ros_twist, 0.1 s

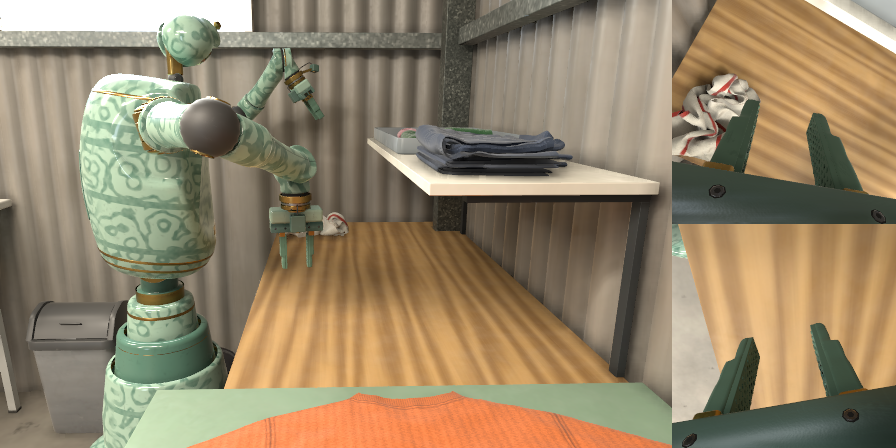R 342 -308 891, 1 0 -100, 100 -1 1, 43. L 495 348 1192, 55 -1 -83, 8 -99 7, 40. Base. Camera 225 -1365 1229, 18 96 -23, 98 -19 0

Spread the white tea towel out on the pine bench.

right_twist: {linear: {x: 0.000, y: 0.000, z: 0.000}, angular: {x: 0.00, y: 0.00, z: 0.00}}
right_gripper: {position: 0.043}
left_twist: {linear: {x: -0.003, y: 0.052, z: -0.186}, angular: {x: 0.10, y: 0.32, z: -0.18}}
left_gripper: {position: 0.043}
cmd_vel: {linear: {x: 0.000, y: 0.000}, angular: {z: 0.00}}
